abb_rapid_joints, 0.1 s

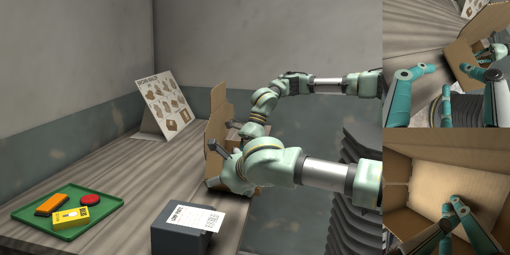R joints 85 29 -92 102 -123 67 -7, 547 -12 851, 27 43 -86, -35 -79 -50, 28, tips 0 34 130, 11 12 155, -15 8 156. L joints 75 62 -78 87 -66 58 -94, 581 264 928, 35 -77 -54, -7 -60 80, 54, tips 0 38 146, 29 -16 145, -29 -17 145. Torso joints 286. Base. Camera 534 1005 1286, 18 -94 -29, -98 -19 0
T_ROB_R: MoveAbsJ [84.6,29.5,-92.4,101.9,-123.2,66.6,-7.2], vmax, fine, tool0;
T_ROB_R: g_MoveTo 28.4;
T_ROB_R: Set_thumb [0.0,34.0,129.8];
T_ROB_R: Set_index [11.1,11.8,155.4];
T_ROB_R: Set_middle [-14.5,7.7,155.6];
T_ROB_L: MoveAbsJ [75.1,62.5,-77.6,86.7,-65.6,58.5,-94.1], vmax, fine, tool0;
T_ROB_L: g_MoveTo 53.5;
T_ROB_L: Set_thumb [0.0,38.0,145.9];
T_ROB_L: Set_index [28.7,-16.5,145.3];
T_ROB_L: Set_middle [-28.7,-16.7,145.4];
Set_torso [285.5];
Set_base [0.0,0.0,0.0];

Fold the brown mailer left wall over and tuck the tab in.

T_ROB_R: MoveAbsJ [83.1,29.1,-93.0,100.9,-122.9,66.1,-7.5], vmax, fine, tool0;
T_ROB_R: g_MoveTo 50.9;
T_ROB_R: Set_thumb [0.0,33.4,130.2];
T_ROB_R: Set_index [16.6,35.2,155.5];
T_ROB_R: Set_middle [-24.0,16.7,157.6];
T_ROB_L: MoveAbsJ [73.9,59.9,-77.8,84.5,-65.7,57.2,-94.5], vmax, fine, tool0;
T_ROB_L: g_MoveTo 61.1;
T_ROB_L: Set_thumb [0.0,38.5,146.1];
T_ROB_L: Set_index [33.3,-19.3,146.3];
T_ROB_L: Set_middle [-33.9,-19.3,146.6];
Set_base [0.0,0.1,0.0];
